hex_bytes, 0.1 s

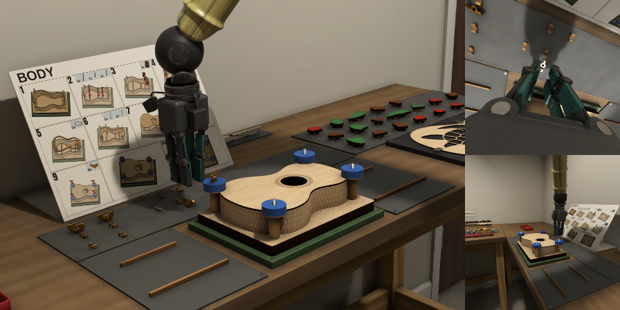R -102 482 1291, 0 100 0, 72 0 69, 19. Base. Camera 1437, -1 33 94, 100 4 0

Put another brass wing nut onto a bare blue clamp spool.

80880283C80A8037FAD48800800800
